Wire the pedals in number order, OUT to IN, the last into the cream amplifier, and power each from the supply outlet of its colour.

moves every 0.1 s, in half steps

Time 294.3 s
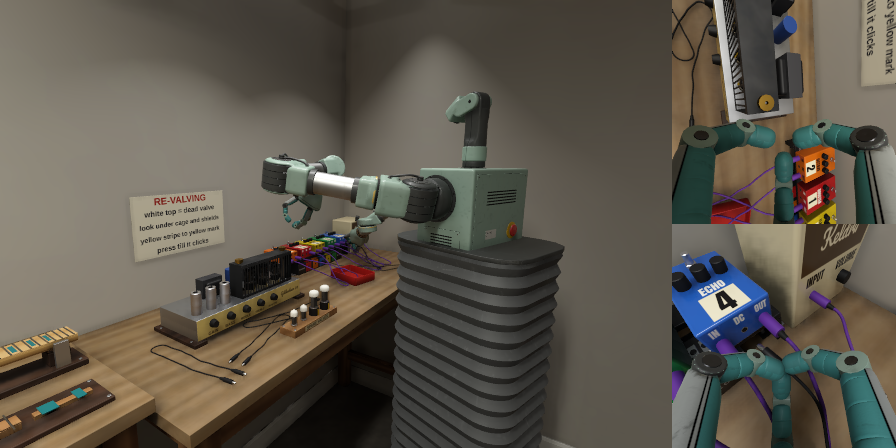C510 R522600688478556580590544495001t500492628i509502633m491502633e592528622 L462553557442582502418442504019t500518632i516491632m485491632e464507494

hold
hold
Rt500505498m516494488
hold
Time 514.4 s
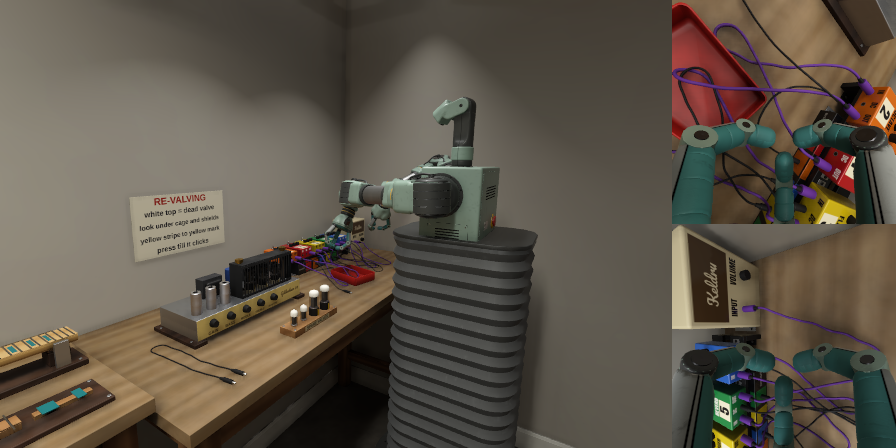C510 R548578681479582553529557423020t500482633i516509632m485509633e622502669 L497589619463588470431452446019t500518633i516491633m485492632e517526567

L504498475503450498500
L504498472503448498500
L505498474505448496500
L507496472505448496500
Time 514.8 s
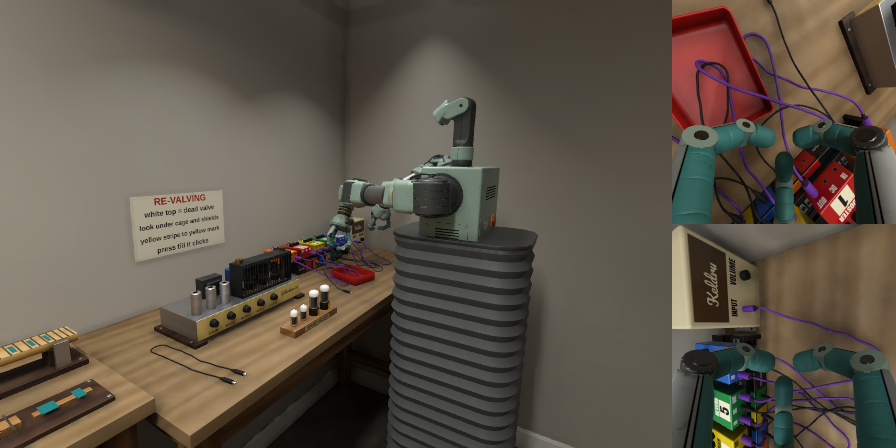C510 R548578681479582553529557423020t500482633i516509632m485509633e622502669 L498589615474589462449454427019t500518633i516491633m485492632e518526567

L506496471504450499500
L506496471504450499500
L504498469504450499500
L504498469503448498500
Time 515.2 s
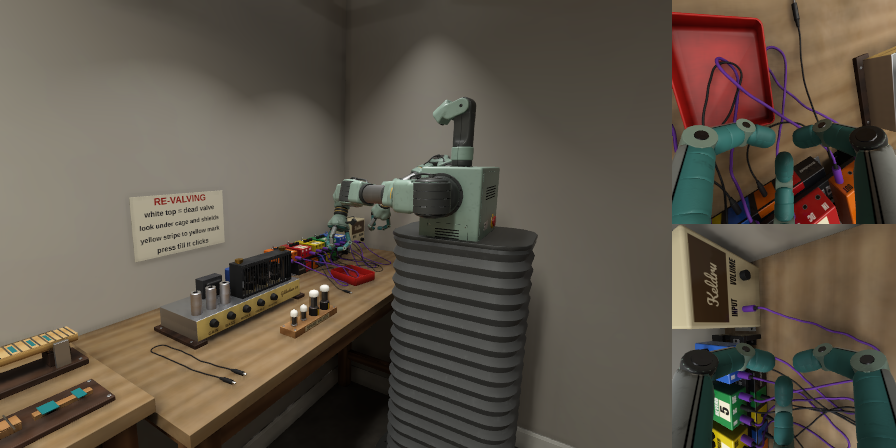C510 R548578681479582553529557423020t500482633i516509632m485509633e622502669 L499589612486590459472456415019t500518633i516491633m485492632e516525566

L504498469503448498500
L506498471504448499500
L503498470504448499500
L503498470504448499500
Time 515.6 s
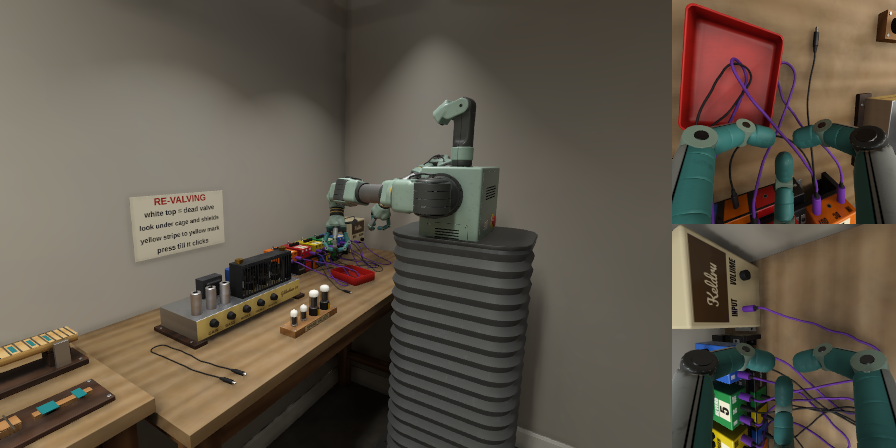C510 R548578681479582553529557423020t500482633i516509632m485509633e622502669 L500589608499591458497458409019t500518633i516491633m485492632e511524562

L499498468504448499500
L498498467506450501500
L497498462506450501500
L500498457504450502500e447498450
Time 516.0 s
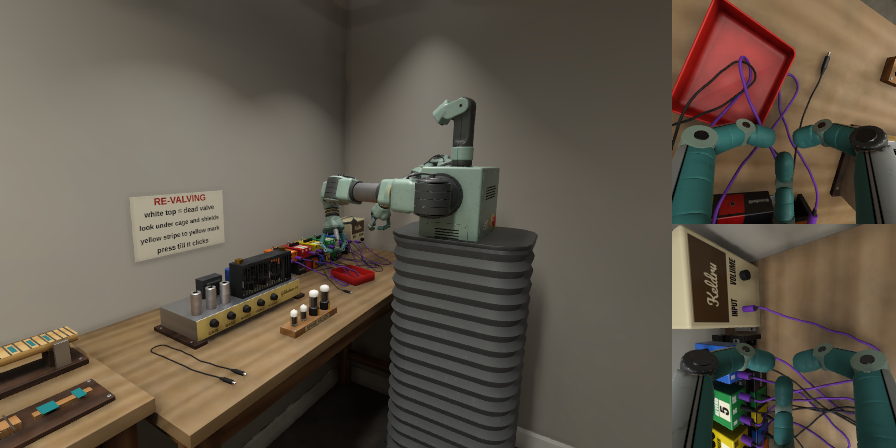C510 R548578681479582553529557423020t500482633i516509632m485509633e622502669 L500590603510592462524461411019t500518633i516491633m485492632e503522556

L502500449504448502500e440496440
L506500441504448502500
L506500428504448502500
L511502414504450502500
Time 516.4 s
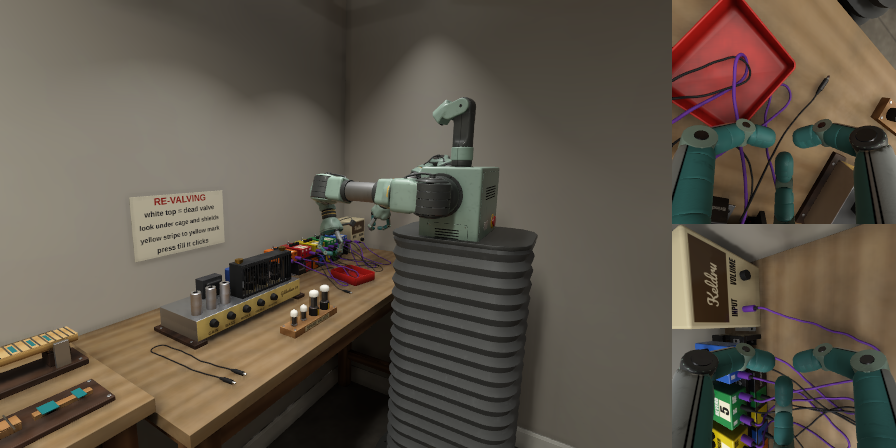C510 R548578681479582553529557423020t500482633i516509632m485509633e622502669 L501590595519593468549463421019t500518633i516491633m485492632e492520544

L514510405503452500500
L514520402503454500500
L513530410503462500500
L512540426503470500500
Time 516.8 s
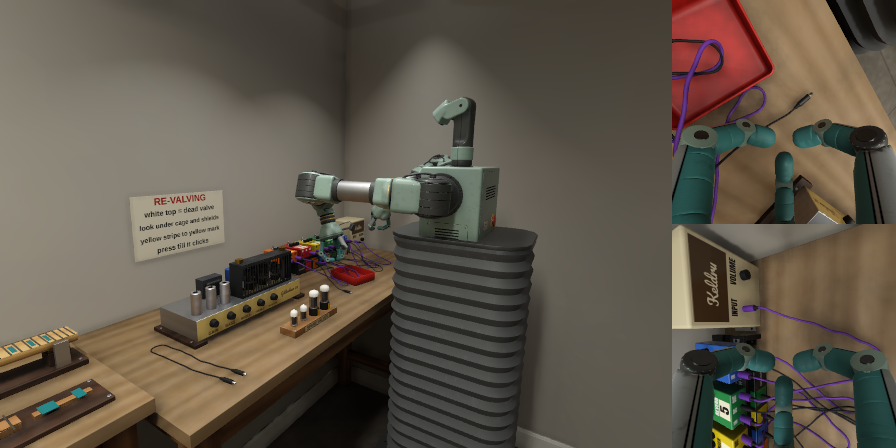C510 R548578681479582553529557423020t500482633i516509632m485509633e622502669 L503593580525594476568465436019t500518633i516491633m485492632e482519526

L509540448500480500500
L506534471500488500500
L504524485
hold
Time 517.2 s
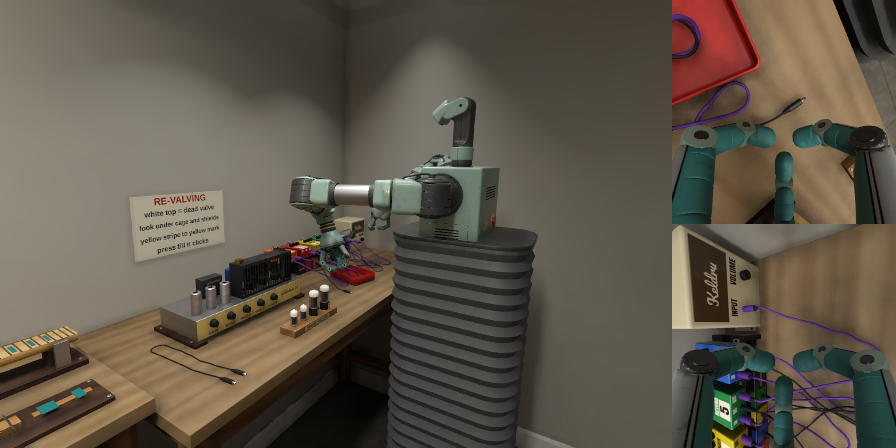C510 R548578681479582553529557423020t500482633i516509632m485509633e622502669 L504599574527594479574466442019t500518633i516491633m485492632e479522520

hold
hold
hold
L508510491
L515524484
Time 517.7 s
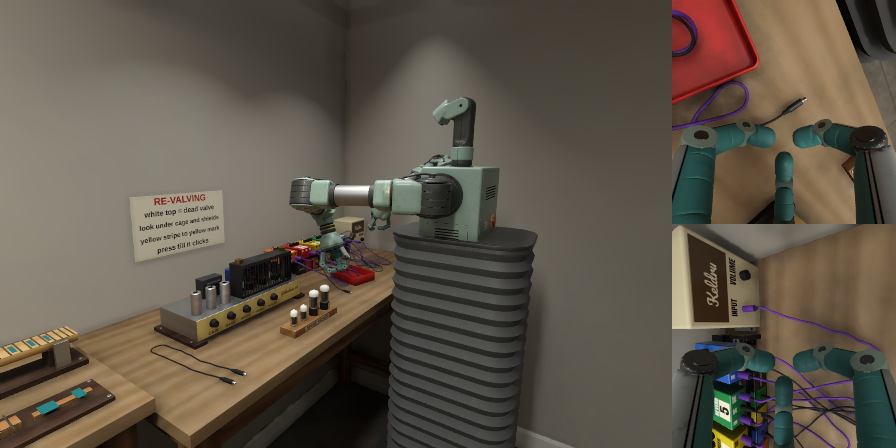C510 R548578681479582553529557423020t500482633i516509632m485509633e622502669 L504600574527594479574466442019t500518633i516491633m485492632e479523520

L526546475500502500500
L532562469500504500500
L530568470
L525566476
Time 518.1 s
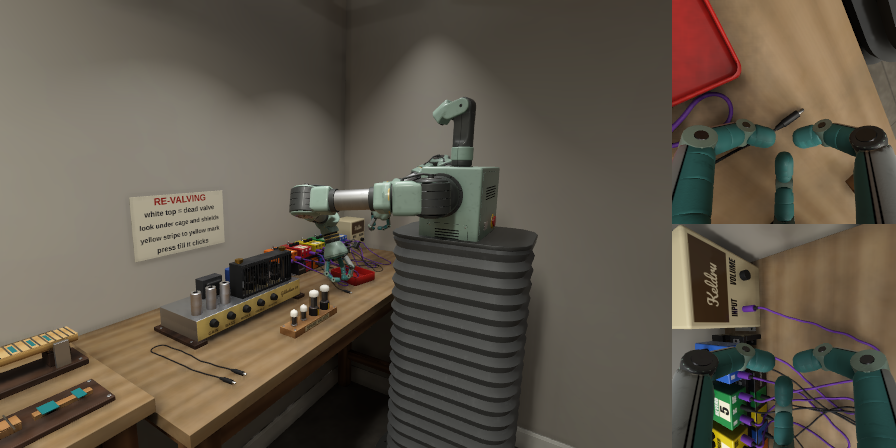C510 R548578681479582553529557423020t500482633i516509632m485509633e622502669 L508609570527594478573465441019t500518633i516491633m485492632e479529518

L514554485
L507542492
L502528496
L500516497
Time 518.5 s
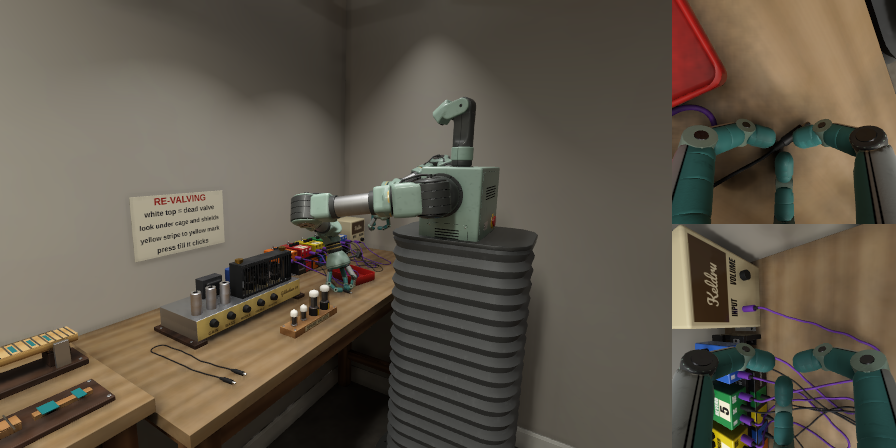C510 R548578681479582553529557423020t500482633i516509632m485509633e622502669 L510617568527594478573465441019t500518632i516491633m485492632e479535518

L500508497
hold
Lt500496501i496502500m504502500
hold
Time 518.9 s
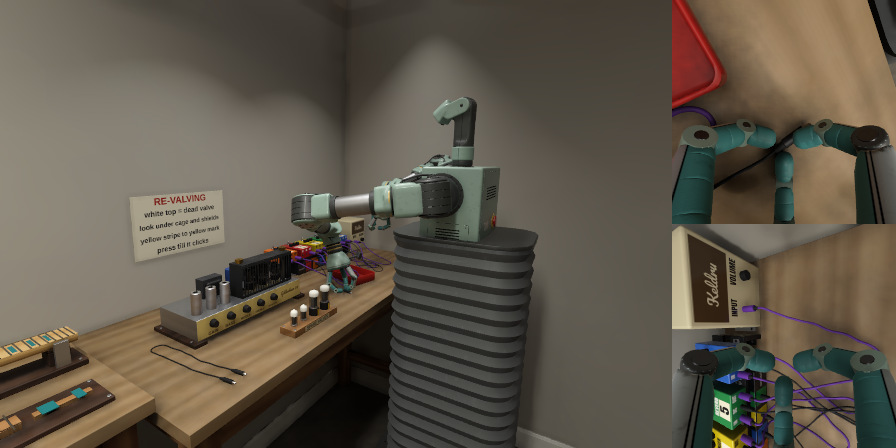C510 R548578681479582553529557423020t500482633i516509632m485509633e622502669 L510618568527594478573465441018t500518631i515492632m485492632e479535518

Li496502500
Li496502500m504502500
Lt500497501i496502500m504502500
Lt500502501i496502500m500500501
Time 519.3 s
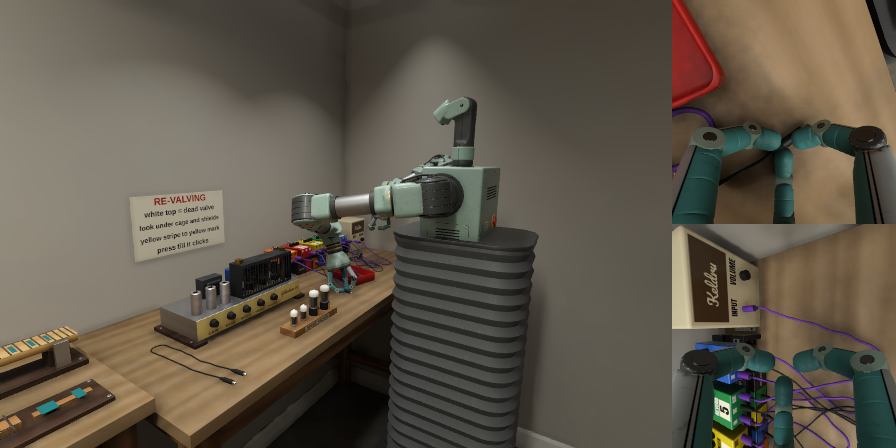C510 R548578681479582553529557423020t500482633i516509632m485509633e622502669 L510617568527594478573465441011t500516631i510494632m489494633e479535518

Li496502500m499499500
Li496502500
Lt500501502i499500499m503500499
Lt500498500i496502496m506502497
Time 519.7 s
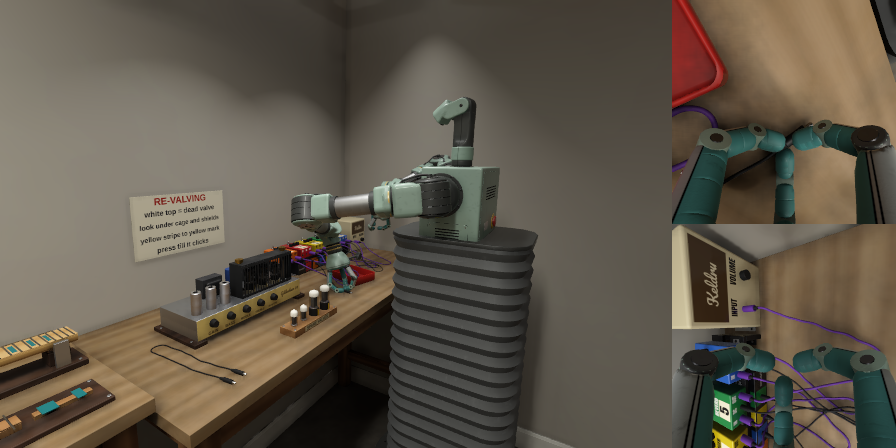C510 R548578681479582553529557423020t500482633i516509632m485509633e622502669 L510618569527594478573465441009t500517630i507496633m489495632e479535518

hold
hold
Lt500498501i495502497m506503497
hold
Lt500498501i494502496m507503496
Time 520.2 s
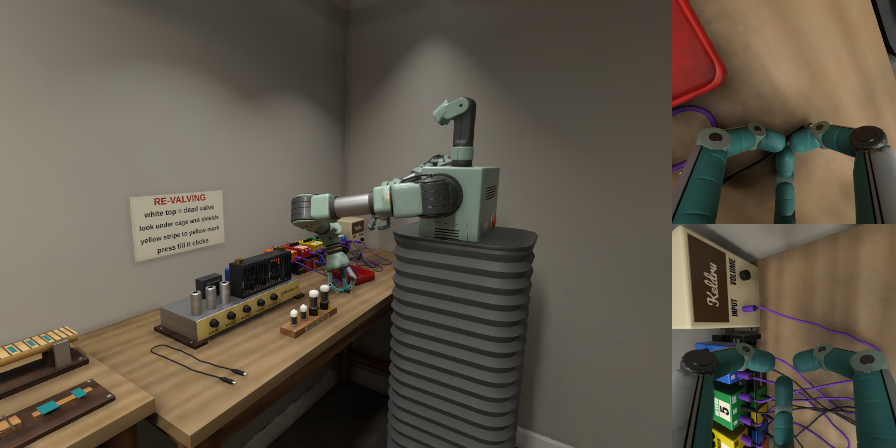C510 R548578681479582553529557423020t500482633i516509632m485509633e622502669 L510618569527594478573465441006t500515629i508497632m490496632e479535518

Lt500497501i493503495m508503495
Li492503494m509504494
L502498496t500498501i491504494
L502492496t500497500i490504493m510505493
L502482496i489505492m511505492
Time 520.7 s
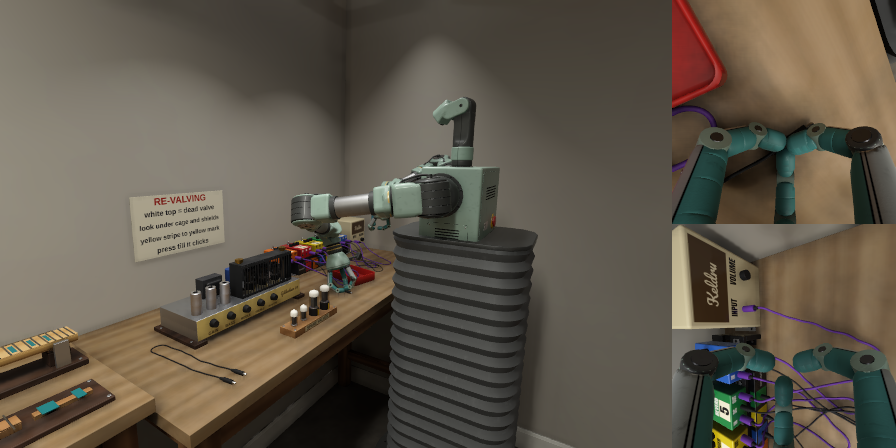C510 R548578681479582553529557423020t500482633i516509632m485509633e622502669 L510618568527594478573465441003t500511628i508498632m491497632e479535518

L502472496t500498500m512505492
L502468496t500497500i487505490m513505491
L500464497t500496500i486505490m513506491
L497452500503504500500i485505489m514506490
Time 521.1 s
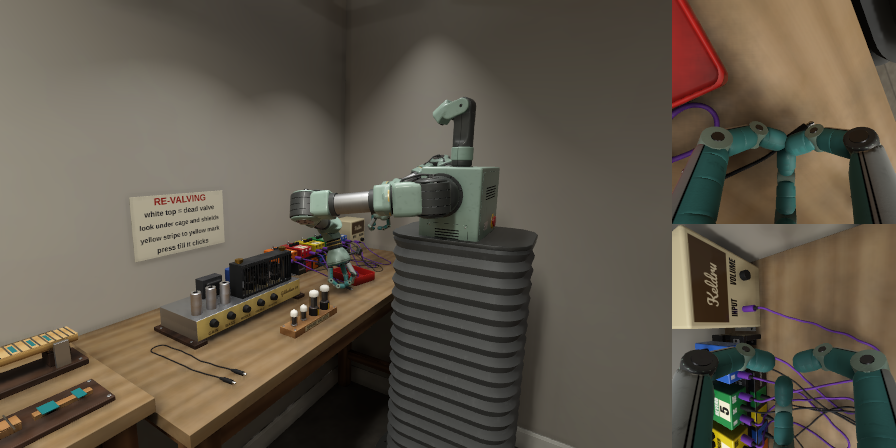C510 R548578681479582553529557423020t500482633i516509632m485509633e622502669 L510613568527594478573466441002t500510628i508499633m491498632e479532517

L491434504503506500500t500496499i484506488m515506489
L484414512504514499500t500495498i483506487m516507488
L473402520504520499500t500494497i482507485m517507486
L461406532507530500500t500493497i481507485m518507486
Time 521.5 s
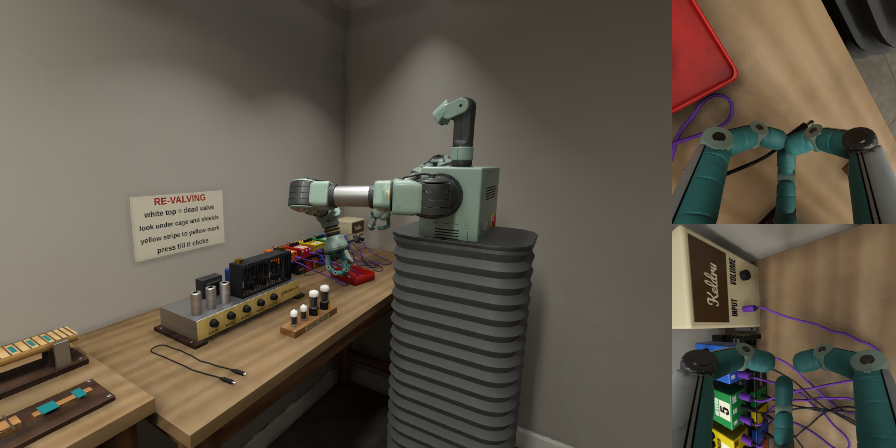C510 R548578681479582553529557423020t500482633i516509632m485509633e622502669 L507600571525594478568467434001t500509629i508499633m492498633e478523517

L452420539507536500500
L447444542507542500500
L447466542507544500500t500493496i480508484m518508485
L449482538507546500500e515514536
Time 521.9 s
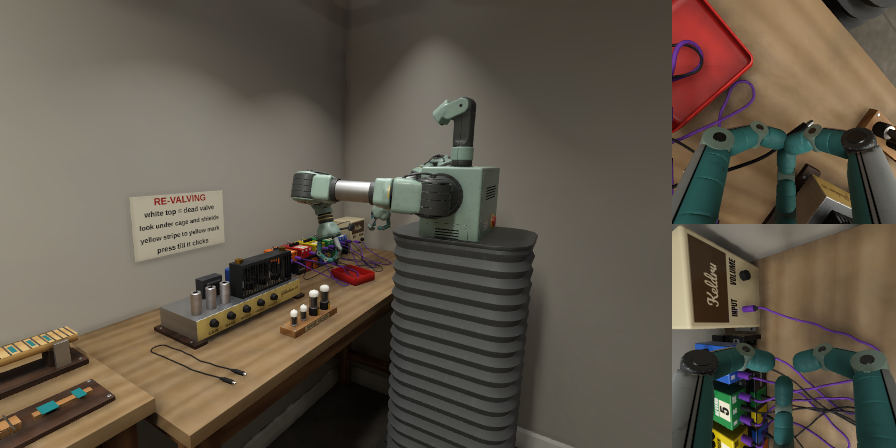C510 R548578681479582553529557423020t500482633i516509632m485509633e622502669 L498591578520595477551470419001t500509629i508499634m492498634e480518522

L454492535507548500500e515524536
L460496530506548501500t500492496i480508483m519508484
L466496528503548500500
L470498523501548502500
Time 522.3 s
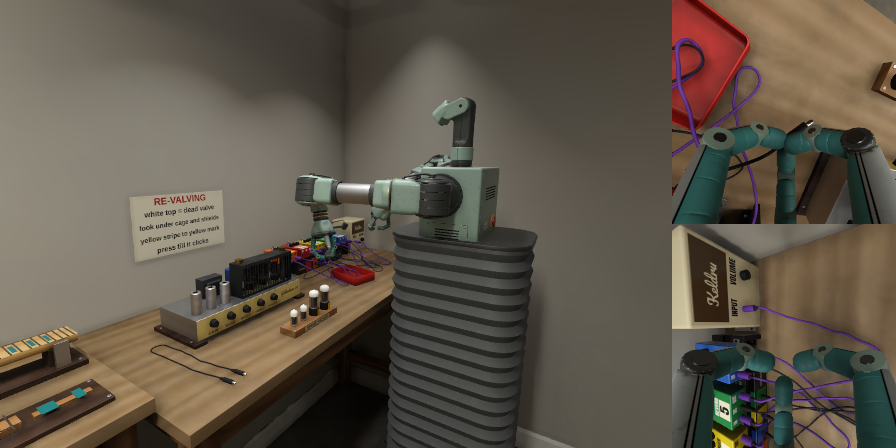C510 R548578681479582553529557423020t500482633i516509632m485509633e622502669 L491591583514596475527472408001t500509630i508499634m492498634e482521528

L474498519500548500500t500492495
L476498515498546501500
L481498512496546501500
L484498505494546502500
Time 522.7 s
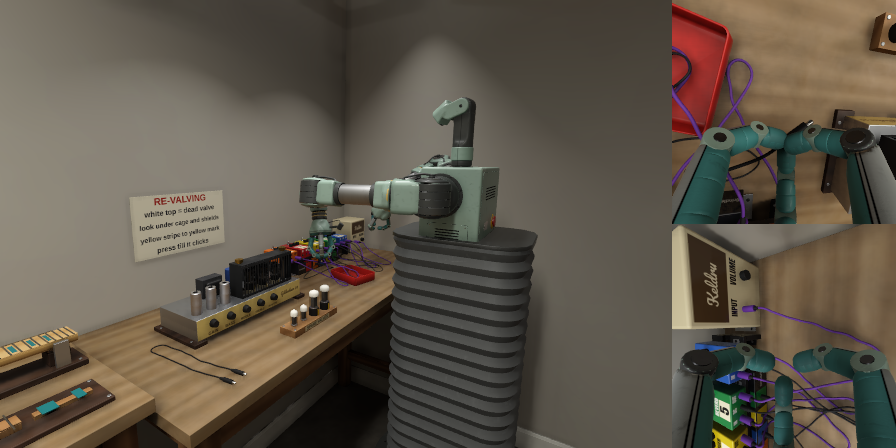C510 R548578681479582553529557423020t500482633i516509632m485509633e622502669 L487591586507595471502471404001t500508630i508499634m492498634e485522533

L488498501493548500500
L490498497492546499500
L492498496490546500500
L492498496488546501500
